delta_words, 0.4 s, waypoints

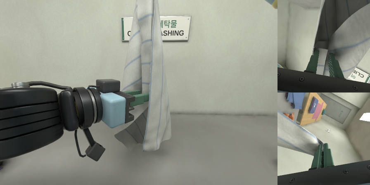R 38 -205 284, -98 17 12, -21 -75 -62, 3. L 7 89 260, 71 9 69, -70 0 72, 25. Base. Head 3 17. Camera 424, 0 30 95, 100 0 0

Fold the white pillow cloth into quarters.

R right 1 away 1 tipaway 0 close 2 L left 5 near 4 tipaway 0 B500500500 E500501
